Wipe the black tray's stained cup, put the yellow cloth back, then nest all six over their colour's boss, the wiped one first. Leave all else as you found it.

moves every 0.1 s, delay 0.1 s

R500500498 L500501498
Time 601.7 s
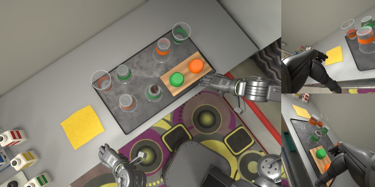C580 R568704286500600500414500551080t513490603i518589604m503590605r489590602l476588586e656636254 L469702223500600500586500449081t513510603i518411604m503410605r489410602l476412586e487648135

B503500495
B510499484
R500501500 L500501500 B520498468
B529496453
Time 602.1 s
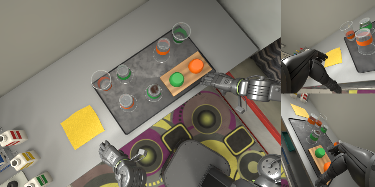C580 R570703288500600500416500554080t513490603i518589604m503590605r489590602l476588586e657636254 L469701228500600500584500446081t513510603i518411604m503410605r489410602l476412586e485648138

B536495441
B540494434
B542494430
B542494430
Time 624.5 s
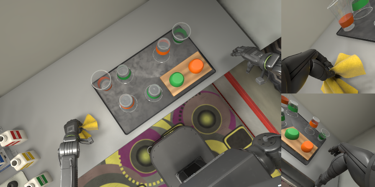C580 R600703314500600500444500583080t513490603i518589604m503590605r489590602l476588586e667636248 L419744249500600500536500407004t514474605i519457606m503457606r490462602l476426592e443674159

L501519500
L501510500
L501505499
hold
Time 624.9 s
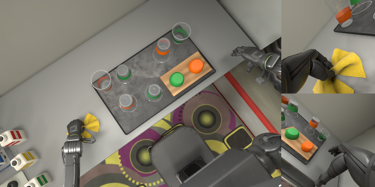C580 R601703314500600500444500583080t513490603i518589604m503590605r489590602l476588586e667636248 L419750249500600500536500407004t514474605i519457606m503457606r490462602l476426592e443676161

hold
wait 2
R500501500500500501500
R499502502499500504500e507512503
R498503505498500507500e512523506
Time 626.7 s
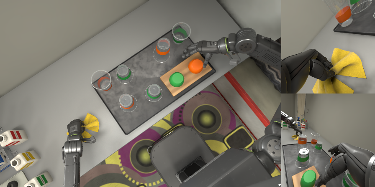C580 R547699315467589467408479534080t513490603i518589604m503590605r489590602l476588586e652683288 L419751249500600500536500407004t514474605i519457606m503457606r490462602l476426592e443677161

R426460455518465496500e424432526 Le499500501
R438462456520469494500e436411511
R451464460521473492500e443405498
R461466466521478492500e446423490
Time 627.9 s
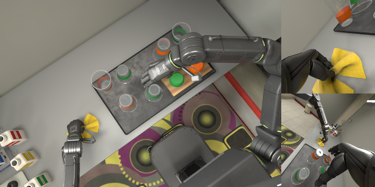C580 R510675290500600500407500464080t513490603i518589604m503590605r489590602l476588586e604643295 L419751249500600500536500407004t514474605i519457606m503457606r490462602l476426592e443676161

hold
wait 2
R502501499
R503501499
hold
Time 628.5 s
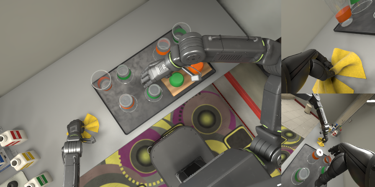C580 R510675290500600500407500464080t513490603i518589604m503590605r489590602l476588586e604643295 L419751249500600500536500407004t514474605i519457606m503457606r490462602l476426592e443676161

hold
hold
R501516499 Lt501474489i496515493m501507496r500499501
R501532499 Lt500489497i498500500m500493501r498491503l501497499
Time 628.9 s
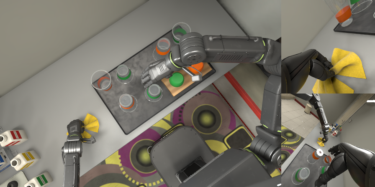C580 R511675290500600500407500464080t513490603i518589604m503590605r489590602l476588586e605643295 L419751249500600500536500407004t514474605i519457606m503457606r490462602l476426592e443676161

R501547500e502516508 Lt498517502i500474503m499469503r496465504l499490496
R502554500e502518508 Lt498535499i500457500m499460501r499454500l500491496
R502558500e501519508 Lt499539496i499463497m500466498r501465498
R502559499e499521508 Lt500532493i497469492m500477496r502483497l501495498
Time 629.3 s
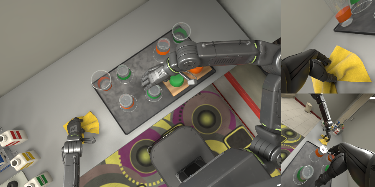C580 R511691290500600500407500464080t513490603i518589604m503590605r489590602l476588586e605648298 L419751249500600500536500407058t512495607i520425608m503424608r487424606l476417589e443676161

R501558499e497522508 Lt501521493i498488496m500486496r502491497l500495497
R501556499e496522507 Lt500510496i499496498m500495498
R502549499e495521506 Lt500497501i500503501m500501500l500498499
R502539499e496516504 L501497500t499494502
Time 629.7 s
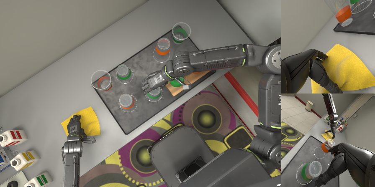C580 R510712290500600500407500464080t513490603i518589604m503590605r489590602l476588586e605656300 L419751249500600500536500407081t513519600i517410603m503408604r490411602l476414587e443676161

R502523499 L501483500t500492503
R502511500 L501466500
L502450499
L502441499
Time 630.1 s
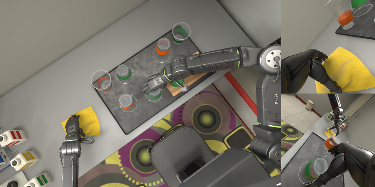C580 R511719290500600500407500464080t513490603i518589604m503590605r489590602l476588586e604660301 L418744249500600500536500407081t513511603i517411604m503410605r490410602l476412586e443675159

R501501499 L503436501
L504436505e502481499
L510442516e501478511
L518451529e500476525
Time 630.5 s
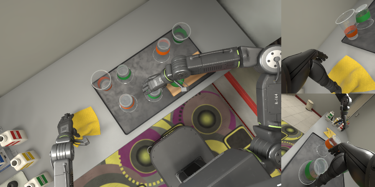C580 R511720290500600500407500464080t513490603i518589604m503590605r489590602l476588586e604660301 L419722250500600500536500407081t513511603i517411604m503410605r490410602l476412586e444670155

L525464542e500478538
L530476550e501481547
L532487554e504483551
L534494556
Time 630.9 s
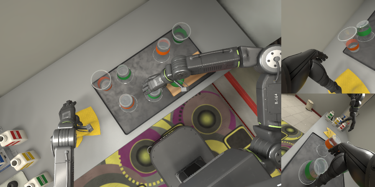C580 R511720290500600500407500464080t513490603i518589604m503590605r489590602l476588586e604660301 L428709265500600500536500407081t513511603i517411604m503410605r490410602l476412586e444662166

L534498556
L534499556
L534500556
L533501554e520496556
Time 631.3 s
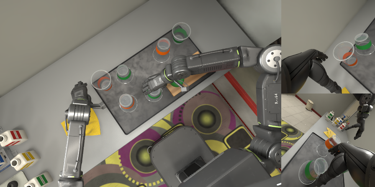C580 R511720290500600500407500464080t513490603i518589604m503590605r489590602l476588586e604660301 L439708285500600499536499407081t513511603i517411604m503410605r490410602l476412586e447658185

L528505546
L521507535
R501500499 L512507520
L506504508
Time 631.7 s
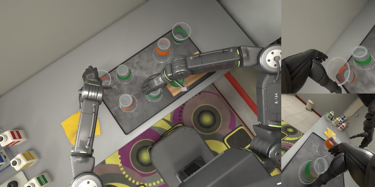C580 R511720290500600500407500464080t513490603i518589604m503590605r489590602l476588586e604660301 L449709300500600499536499407081t513511603i517411604m503410605r490410602l476412586e454658202

hold
hold
hold
hold
hold
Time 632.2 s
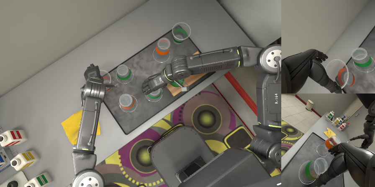C580 R511719290500600500407500464080t513490603i518589604m503590605r489590602l476588586e604660301 L449710302500600500536500407081t513511603i517411604m503410605r490410602l476412586e455658204

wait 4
R501511499t500501501i500499501m500498500r500498500l500499501
R501522499t500504501i500498501m500499500r500496500l500497501
R501531499t500516503i500492502m500496500
R500533499t500504501i500499500m500499500e492512502
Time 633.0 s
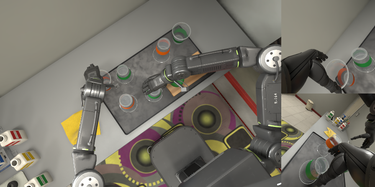C580 R511723290500600500407500464080t513491604i518587605m503589605r490588602l476586587e604661302 L449710301500600500536500407081t513511603i517411604m503410605r490410602l476412586e455658204

R500531499t500498500m500498500e494512502
R500525498i500503499l500501500e493509501
R501517498e497507501
R501508499
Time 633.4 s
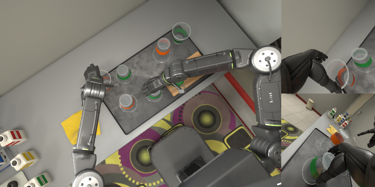C580 R511733290500600500407500464079t512494605i518586605m503586605r490586602l476585587e602666302 L449710302500600500536500407081t513511603i517411604m503410605r490410602l476412586e455658204

hold
Rl500499501
hold
hold
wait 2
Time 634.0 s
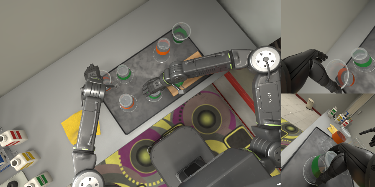C580 R510735290500600500407500464080t513493604i518586605m503586605r490586602l476585588e601666303 L449710301500600500536500407081t513511603i517411604m503410605r490410602l476412586e455658204

R500500499
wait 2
Ri500499500
Rt500505500i500494500m500495500r500495500l500496502
Ri500494500
Rt500505500i500494500m500495500r500495500l501496502
Rt500504500i500494500m500495500r500495500l501496502
Rt500505500i500494500m500495500r500495500l500496502
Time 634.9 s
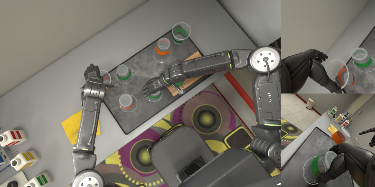C580 R510735290500600500407500464069t513498605i518579605m503581605r490581602l476581589e601666303 L449710301500600500536500407081t513511603i517411604m503410605r490410602l476412586e455658204

Ri500494500m500495500r500495500l500496502
Rt500504500i500494500m500495500r500495500l500496501
Rt500499500i500499500m500495500r500495500l500495501
Rm500495500r500495500l500495500
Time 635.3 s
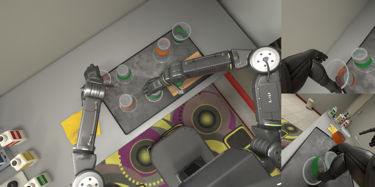C580 R510735290500600500407500464059t513502605i518573605m503575605r490575602l477575592e601666303 L449710301500600500536500407081t513511603i517411604m503410605r490410602l476412586e455658204

Rt500502500i500498500m500501500r500495500l500496500
Rt500509500i500496500m500501500r500496500
Rl500499500
Ri500496500m500498500l500499500
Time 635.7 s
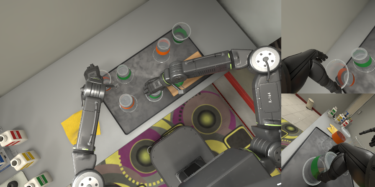C580 R510735290500600500407500464058t513502604i518572605m503574605r490569602l477570592e601666303 L449710301500600500536500407081t513511603i517411604m503410605r490410602l476412586e455658204

Ri500495500m500497499
hold
Rm500498500
hold
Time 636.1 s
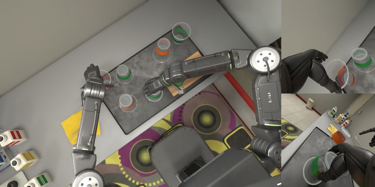C580 R510735290500600500407500464057t513503604i518572605m503573605r490568602l477569592e601666303 L449710301500600500536500407081t513511603i517411604m503410605r490410602l476412586e455658204

hold
hold
R501485499
R503468500
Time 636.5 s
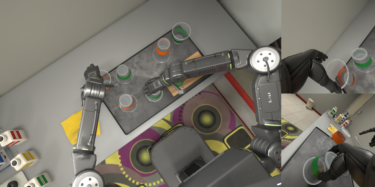C580 R510735290500600500407500464056t513503604i518572605m503573605r490568602l477569592e601666303 L449710301500600500536500407081t513511603i517411604m503410605r490410602l476412586e455658204

R511454505
R522453511e528483497
R535461518e538489497
R545472524e545496496
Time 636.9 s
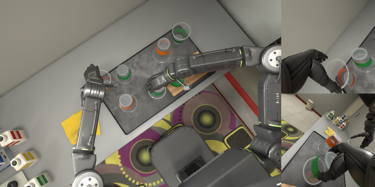C580 R515720292500600500407500464056t513503604i518572605m503573605r490568602l477569592e607661302 L449710301500600500536500407081t513511603i517411604m503410605r490410602l476412586e455658204

R552485528e549505495
R553495529e547511494
R547501525e540511493
R538503519e529510494
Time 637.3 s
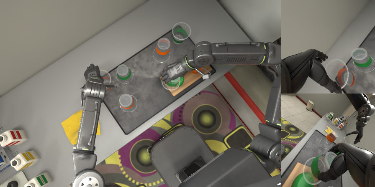C580 R532714302499600500407499464056t513504604i518572605m503573605r490568602l477569592e624662300 L450710302500600500536500407081t513511603i517411604m503410605r490410602l476412586e455658204

R523503511e517505496
R511502505
hold
hold
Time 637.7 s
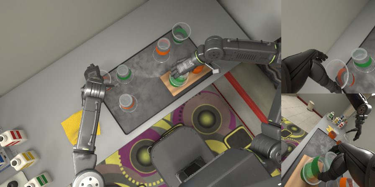C580 R540715306500600500407500464056t513504604i518572605m503573605r490568602l477569592e632664298 L450710302500600500536500407081t513511603i517411604m503410605r490410602l476412586e455658204

hold
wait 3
R500503499
R500515499
R500529498
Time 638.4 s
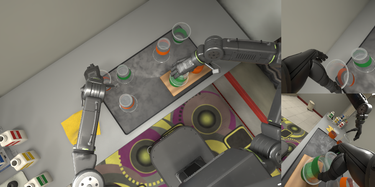C580 R540715306500600500407500464056t513504604i518572605m503573605r490568602l477569592e632664298 L449710302500600500536500407081t513511603i517411604m503410605r490410602l476412586e455658204

R500536498
R500534498
R500526498
R500518498e495504502
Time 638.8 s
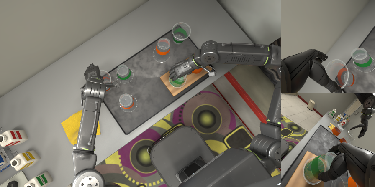C580 R540727306500600500407500464056t513504604i518572605m503573605r490568602l477569592e631669299 L449710302500600500536500407081t513511603i517411604m503410605r490410602l476412586e455658204

R501510498e496499501
Re499498500
hold
R500501499
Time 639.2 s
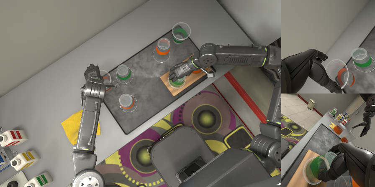C580 R540730306500600500407500464056t513504604i518572605m503573605r490568602l477569592e631669299 L449710301500600500536500407081t513511603i517411604m503410605r490410602l476412586e455658204

hold
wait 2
Rt500503500i500497500m500499500 L493492493500504500500
R500498499t500501500i500499500m500499500 L485482488500508500500
R499484498t500499500i500501500m500501500r500501500l500501500 L477473482500512500500
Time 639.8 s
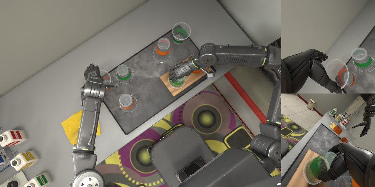C580 R540730306500600500407500464056t513503604i518572605m503573605r490568602l477569592e631670299 L449709301500600500535500406081t513511603i517411604m503410605r490410602l476412586e455658204

R496468496t500499500i500502500m500502500r500502500l500502500 L474469479500514500500
R485457491t500498500i500503500m500503500r500503500l500503500 L475472480500513500500
R473456486t500497500i500503500m500503500r500503500l500503500 L480477484500511500500
R460464480t500493500i500508500m500507500r500511500l500509498e465475504 L488487490500507500500
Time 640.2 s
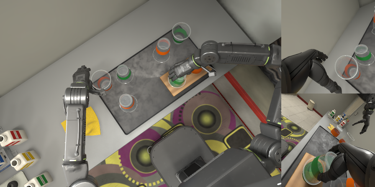C580 R538721305500600500407500464060t512502604i518574605m503575605r490570602l477571592e630667299 L440699295500600500520500402081t513511603i517411604m503410605r490410602l476412586e452658197

R452474476t500489499i500512500m500512500r500516500l500514495
R447484473t500492499l500512495 L499499498
R445491471i500505499r500508500
R444495470e443488498
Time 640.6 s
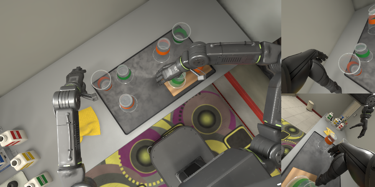C580 R525711299501600500407500464080t512493604i518585605m503585606r490583603l476583589e616659300 L437696293500600500514500401081t513511603i517411604m503410605r490410602l476412586e451659196

R443497470r500502500e442488494
R443497471
R443498471
R444498471i500504499
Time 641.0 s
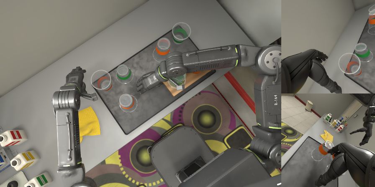C580 R502709288501600500407501463080t512491603i518584606m503588605r489589602l476587586e596655299 L437696293500600500514500401081t513511603i517411604m503410605r490410602l476412586e451659196

R446498472e445501482
R455502476e454502482
R466506482e464504485
R480507489
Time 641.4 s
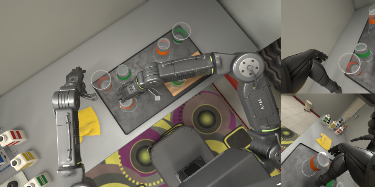C580 R483708279501600500407501463080t512491603i518588605m503588605r489589602l476587586e577655294 L437696293500600500514500401081t513511603i517411604m503410605r490410602l476412586e451659196

hold
hold
hold
hold
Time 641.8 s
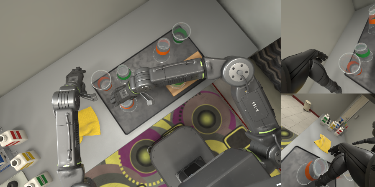C580 R477709276500600500407500464080t512491603i518588605m503588605r489589602l476587586e572656292 L437696293500600500514500401081t513511603i517411604m503410605r490410602l476412586e451658196

hold
hold
R502500500
R502500501 L502500500
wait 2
